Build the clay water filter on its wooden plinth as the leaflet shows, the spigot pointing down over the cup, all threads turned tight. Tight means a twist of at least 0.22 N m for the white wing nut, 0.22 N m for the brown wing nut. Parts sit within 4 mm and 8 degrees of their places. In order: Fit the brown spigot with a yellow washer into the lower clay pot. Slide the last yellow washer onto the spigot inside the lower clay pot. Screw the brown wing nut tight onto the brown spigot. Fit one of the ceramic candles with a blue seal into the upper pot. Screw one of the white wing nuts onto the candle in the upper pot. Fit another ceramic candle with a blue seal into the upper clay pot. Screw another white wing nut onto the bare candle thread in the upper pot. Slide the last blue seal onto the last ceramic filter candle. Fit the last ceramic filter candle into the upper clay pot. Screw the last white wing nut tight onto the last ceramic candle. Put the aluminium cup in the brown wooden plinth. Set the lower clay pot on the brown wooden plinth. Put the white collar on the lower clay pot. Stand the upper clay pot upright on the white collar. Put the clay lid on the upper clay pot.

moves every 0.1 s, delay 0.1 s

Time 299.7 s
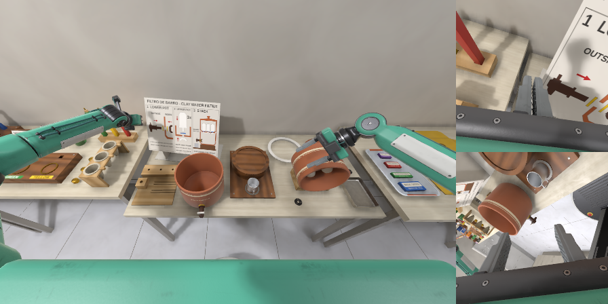C548 R573615344431573501557555439064e657578263 L380628417490570570599500514003e357567293 E500548

hold
hold
hold
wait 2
L499498499
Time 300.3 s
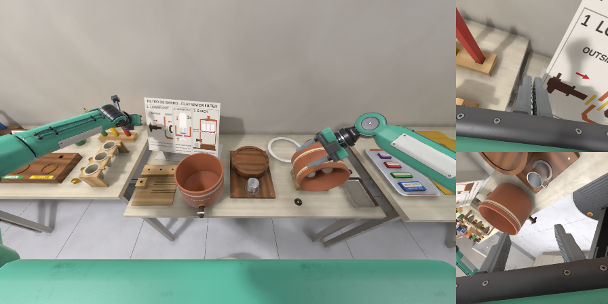C548 R573615344431573501557555439064e656578263 L380628416490571570599500514003e356567292 E500548

hold
hold
hold
R482497496498498509477 L517500487496504501537
R462495494496496518500 L535502475491509502500
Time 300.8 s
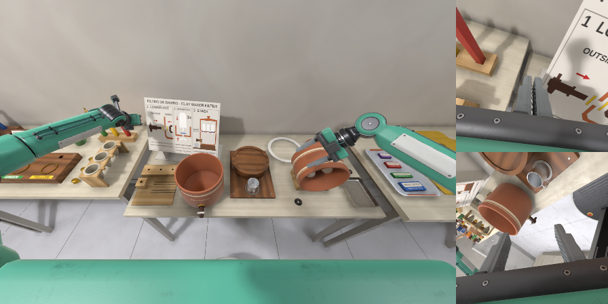C548 R573615344431573501557555439064e657578263 L380627416490571570599500514003e356567292 E500548

R448493495494496521500 L546502468488512502500e500492501
R440491497493496519500 L550503465487514503500e502492504
R437491499491496515500 L551503463487516503500e504492507
R437491501490496510500 L551504462487516502500
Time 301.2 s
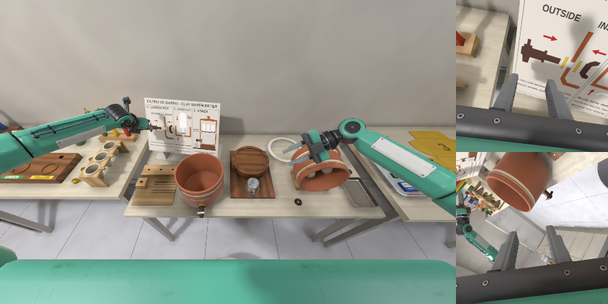C548 R552612343415551491544563436041e651588270 L397628404498580560600505497040e355564291 E500548

R439492502490496504500 L551504462487517502500
R439493501491496498500 L552504461487518503500
R441495500491496491500 L551504461488519502500e510495514
R443498498491496485500e459490554 L549505461489519502500
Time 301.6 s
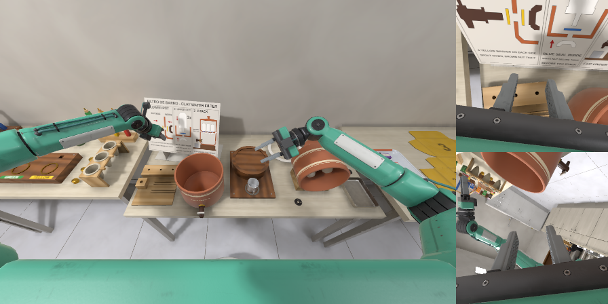C548 R526609344412543479544556430041e637598288 L419630388507590543596506471040e357562294 E500548

R445504496493496479500 L546505463490518502500
R448510492496496475500 L542504466491516501500
R455518489499497472500 L533503473493513500500
R462524487502497472500 L523502480495509500500
